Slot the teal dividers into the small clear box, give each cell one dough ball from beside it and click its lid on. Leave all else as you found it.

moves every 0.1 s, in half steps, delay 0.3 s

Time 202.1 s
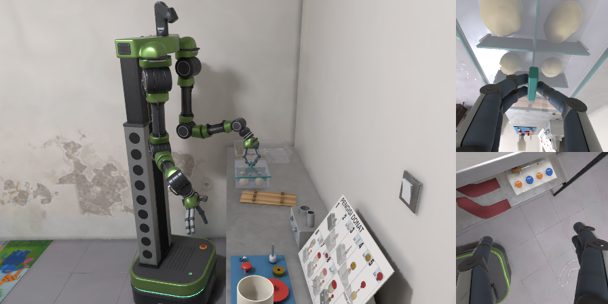C521 R465718591524591465462476411126t500425646i512574647m488574647e412658675 L532696717499593463600500497008t500513645i512488646m488489647e436659769

L497500500
hold
hold
hold
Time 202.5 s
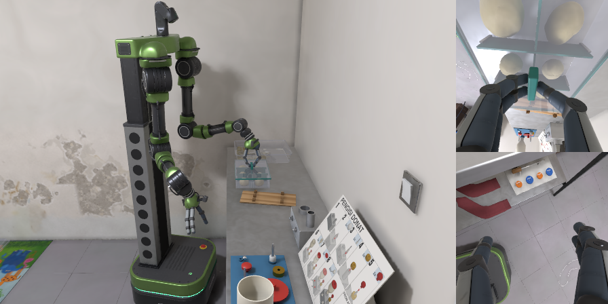C521 R465718591524591465462476411126t500425646i512574647m488574647e412658675 L532697716497593465600502497008t500513645i512488646m488489647e437659768

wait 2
L497504503
L496510504t500480490m500520490
L496516504
L496524504
L496534504
L497540503t500478489i500517493m500517492
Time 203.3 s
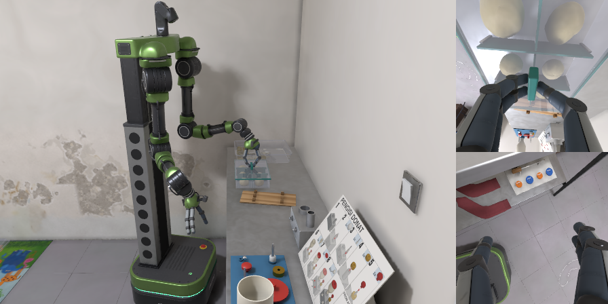C521 R465718591524591465462476411126t500425646i512574647m488574647e412658675 L532697717497593464600502497008t500514645i512488646m488489646e437659768

L497540503
L497540503
hold
hold
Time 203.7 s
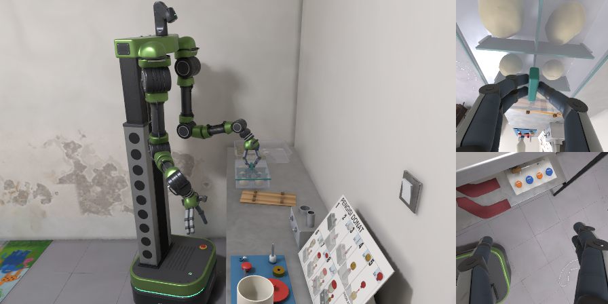C521 R464718591525591465462476411126t500425646i512574647m488574647e412657675 L532698716498593464600501497008t500514644i512488645m488489646e437659768

L496524504
L496510504
L496498504
L496490504
L496486504
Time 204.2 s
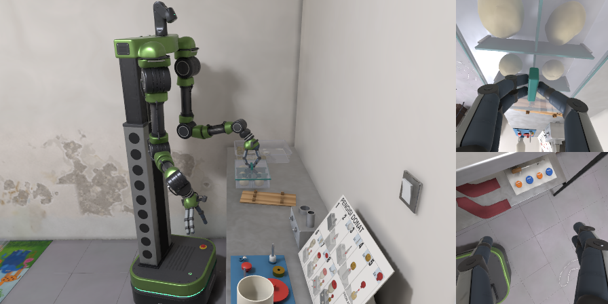C521 R464718591525591465462476411126t500425646i512574647m488574647e412658675 L532698716498593464600501497008t500514644i512488645m488489646e437659768

L496484501
L497484500
L497488500
hold
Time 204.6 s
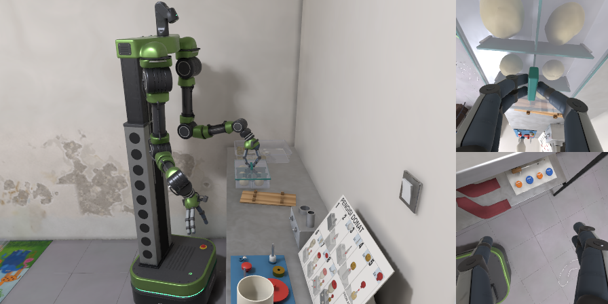C521 R465718591524591465462476411126t500425646i512574647m488574647e412658675 L532697717497594465600502497008t500514644i512488646m488489646e437659768

hold
hold
Li500519491m500519491
hold
hold
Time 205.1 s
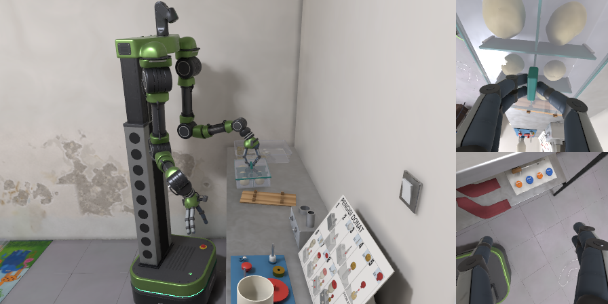C521 R465718591524591465462476411126t500425646i512574647m488574647e412658675 L532696717497593465600502497008t500513644i512488646m488488647e437659768

L499500501
L499504501
L499506501
L499506501
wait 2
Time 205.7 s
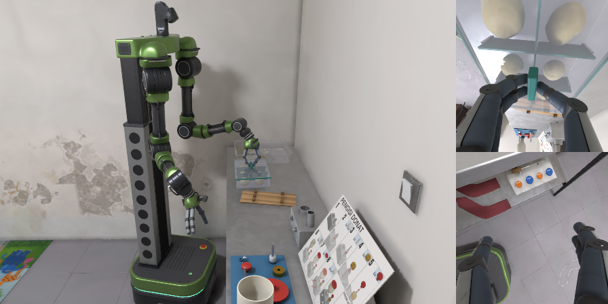C521 R465718591524591465462476411126t500425646i512574647m488574647e412658675 L532697717497593465600502497008t500513644i512488646m488488647e437659768

hold
Lt500489495i500510496m500510496
L499500501t500501500i500501500m500501500
Lt500501500i500499500m500499500
Lt500502500i500497500m500497500
Lt500503500i500496500m500496500
Lt500508500i500491500m500490499
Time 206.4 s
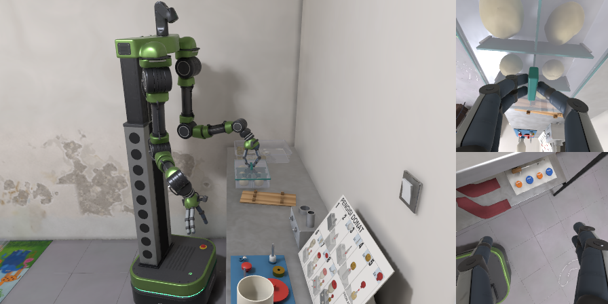C521 R465718591524591465462476411126t500425646i512574647m488574647e412658675 L532697717497593465600502497012t500516645i512487646m488487647e437659768

Lt500515501i500482500m500484500
Lt500511501i500480500m500487500
Lt500507500i500483500
Li500488500
Lt500501500
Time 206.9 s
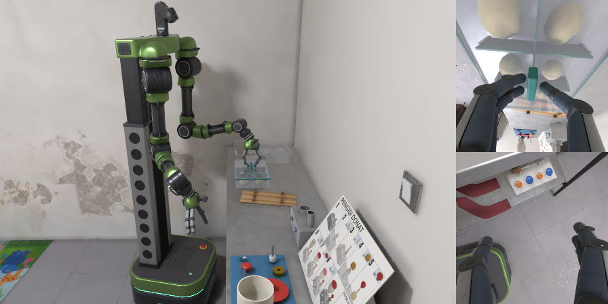C521 R465718591524591465462476411126t500425646i512574647m488574647e412658675 L532697717497593465600502497034t500527645i512476646m488475647e437659768

Li500497500
L499488501i500500501
L496466501i500502501
L484440507503500494500i500506501
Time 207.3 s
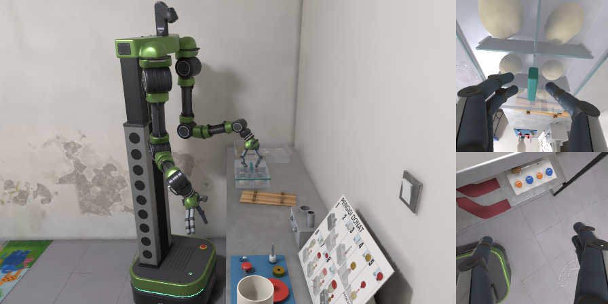C521 R465718591524591465462476411126t500425646i512574647m488574647e412658675 L532697717497593465600502497047t500531645i512462646m488470647e437659768

L462422518507498487500i500507500
L439422530511496477500i500506500
L419432541517494472500
L412444545518494467500
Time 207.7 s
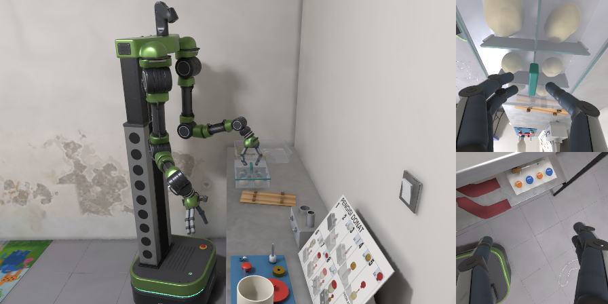C521 R465718591524591465462476411126t500425646i512574647m488574647e412658675 L531692717499594465600500497046t500531645i512465647m488470647e435659769

L412450545518494467500
L424458540516496470500
L439466533513496476500
L458476523510498484500
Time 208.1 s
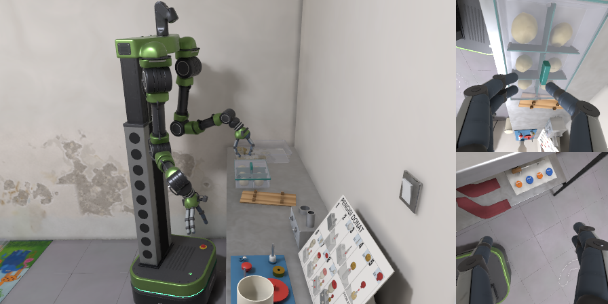C521 R465718591525591465462476411126t500425646i512574647m488574647e412658675 L519680724515595474599484500044t500531645i512470647m488470647e419655780

L472484514507498490500
L483490509
L490496504501500496500
L494498503
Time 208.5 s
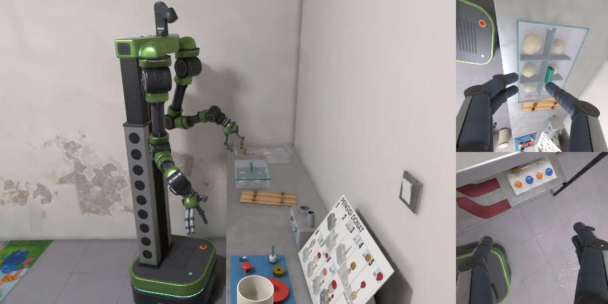C521 R464718592525591465462476411126t500425646i512574647m488574647e412658675 L509675729528594482596471500044t500531645i512470647m488470647e411650792

hold
hold
hold
hold
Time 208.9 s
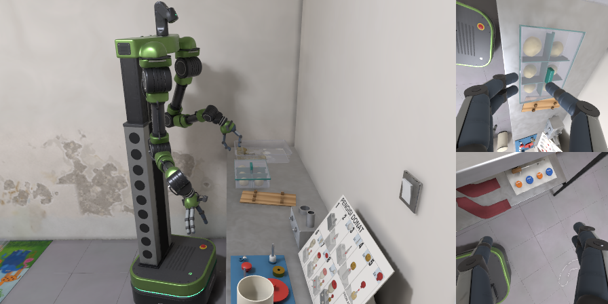C521 R465718591525591465462476411126t500425646i512574647m488574647e412658675 L508674730531594483595469500044t500531645i512470647m488470647e411649794

hold
hold
hold
hold
